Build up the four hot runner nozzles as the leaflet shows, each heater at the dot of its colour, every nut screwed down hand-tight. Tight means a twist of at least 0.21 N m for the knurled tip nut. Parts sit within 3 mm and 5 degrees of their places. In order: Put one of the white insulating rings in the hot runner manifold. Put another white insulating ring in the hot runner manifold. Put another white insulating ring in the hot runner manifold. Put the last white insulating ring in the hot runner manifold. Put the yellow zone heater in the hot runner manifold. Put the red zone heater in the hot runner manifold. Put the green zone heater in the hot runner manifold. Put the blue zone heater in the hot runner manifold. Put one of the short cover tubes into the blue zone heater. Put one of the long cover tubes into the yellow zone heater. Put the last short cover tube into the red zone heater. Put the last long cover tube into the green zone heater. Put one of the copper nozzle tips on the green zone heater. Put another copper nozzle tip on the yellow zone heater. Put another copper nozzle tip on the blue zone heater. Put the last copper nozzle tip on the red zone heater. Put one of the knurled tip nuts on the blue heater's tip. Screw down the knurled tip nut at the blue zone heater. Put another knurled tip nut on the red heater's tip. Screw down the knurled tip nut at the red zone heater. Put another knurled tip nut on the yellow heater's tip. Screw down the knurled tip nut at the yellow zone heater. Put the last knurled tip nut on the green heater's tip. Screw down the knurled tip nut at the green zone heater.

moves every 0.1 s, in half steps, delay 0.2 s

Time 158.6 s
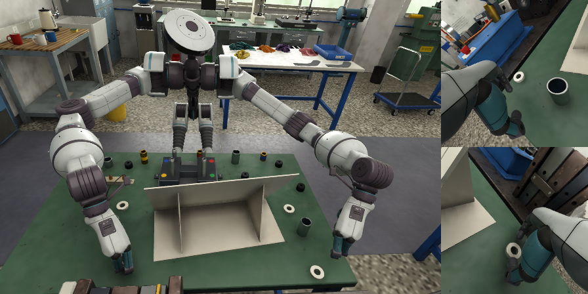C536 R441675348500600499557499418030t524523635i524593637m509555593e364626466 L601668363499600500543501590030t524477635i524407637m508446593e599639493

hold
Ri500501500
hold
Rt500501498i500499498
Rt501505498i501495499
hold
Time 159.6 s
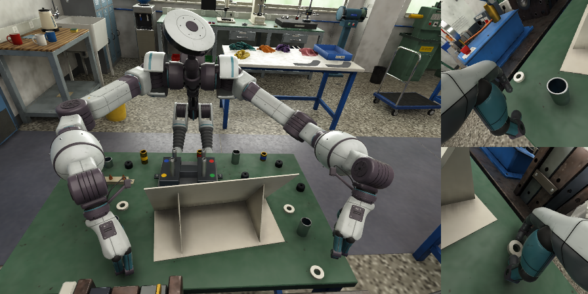C536 R441677348501600499557499418023t524528633i525587635m509555593e364627466 L601667363499600500543501590030t524477635i524407637m508446593e599639493

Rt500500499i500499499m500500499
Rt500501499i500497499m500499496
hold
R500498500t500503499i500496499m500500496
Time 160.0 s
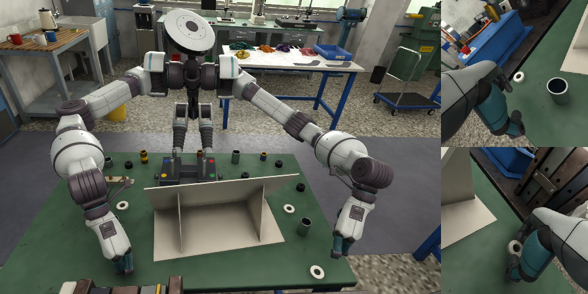C536 R441677348501600499557499418021t524529633i525586635m509555593e364627466 L601667363499600500543501590030t524477635i524407637m508446593e599639493

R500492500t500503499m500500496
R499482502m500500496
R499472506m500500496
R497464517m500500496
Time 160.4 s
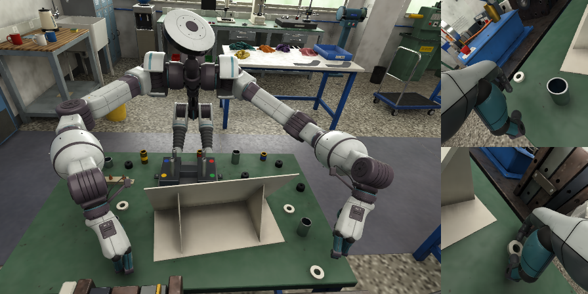C536 R441676348501600499557499418019t524530633i525585635m509554587e364627466 L601667363499600500543501590030t524477635i524407637m508446593e599639493

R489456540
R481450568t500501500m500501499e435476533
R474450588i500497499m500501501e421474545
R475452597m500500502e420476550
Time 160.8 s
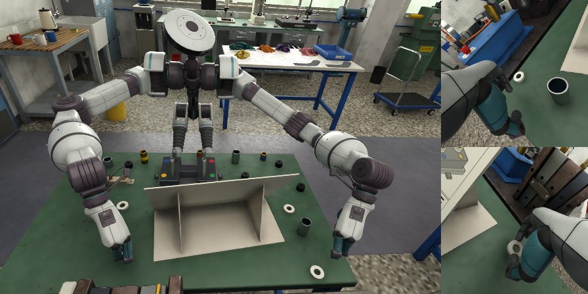C536 R439669354500600499557499418019t524530633i525585635m509554583e360624468 L601668363499600500543501590030t524477635i524407637m508446593e599639493

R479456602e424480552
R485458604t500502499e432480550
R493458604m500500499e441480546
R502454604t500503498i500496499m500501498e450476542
